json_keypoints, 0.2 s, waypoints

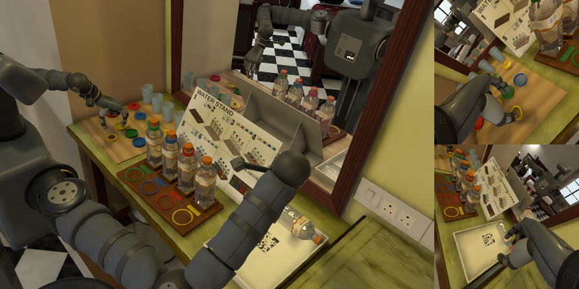R 442 -501 312, 0 0 -100, 82 57 0, 24, tips 15 20 124, 15 74 126, 6 44 74, -10 40 66, -22 39 60. L 473 268 97, 0 1 -100, -94 33 1, 50, tips 15 -14 124, 24 -79 126, 7 -79 125, -10 -41 66, -21 -39 59. Base. Camera -126 -820 966, 59 53 -62, 71 -70 7
{"right": {"points": [442.0, -500.9, 432.0, 423.7, -513.2, 312.0, 459.4, -488.3, 311.9], "thumb": [14.7, 20.1, 124.2], "index": [15.1, 73.6, 125.6], "middle": [6.2, 43.8, 74.1], "ring": [-10.2, 40.0, 65.8], "little": [-21.7, 38.7, 59.8]}, "left": {"points": [473.5, 267.7, 216.5, 440.1, 280.1, 96.7, 505.8, 256.8, 96.3], "thumb": [15.0, -14.4, 124.4], "index": [23.6, -78.7, 125.8], "middle": [6.7, -79.5, 125.2], "ring": [-9.8, -40.7, 65.7], "little": [-21.1, -39.0, 59.4]}, "base": [0.0, 0.0, 0.000]}

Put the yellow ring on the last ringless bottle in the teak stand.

{"right": {"points": [442.2, -501.2, 431.7, 423.9, -513.6, 311.7, 459.6, -488.7, 311.6], "thumb": [14.7, 20.2, 124.2], "index": [14.9, 73.4, 124.8], "middle": [6.2, 43.8, 73.6], "ring": [-10.3, 40.0, 65.8], "little": [-21.4, 38.6, 59.9]}, "left": {"points": [471.2, 288.4, 184.5, 438.3, 300.7, 64.6, 503.6, 276.9, 64.4], "thumb": [15.1, -14.8, 124.3], "index": [24.0, -78.4, 125.8], "middle": [6.7, -79.6, 125.2], "ring": [-9.9, -40.7, 65.8], "little": [-21.5, -39.6, 58.7]}, "base": [-0.1, 0.0, 0.000]}
